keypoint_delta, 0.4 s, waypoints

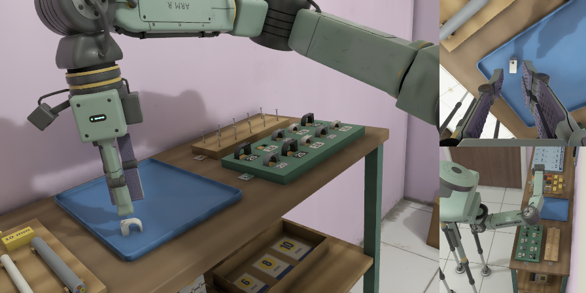R -157 206 430, 1 100 0, -18 0 98, 28. Base. Camera 268, -4 33 94, 99 13 0

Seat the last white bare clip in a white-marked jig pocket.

R500528502498500497500500498 B500500500
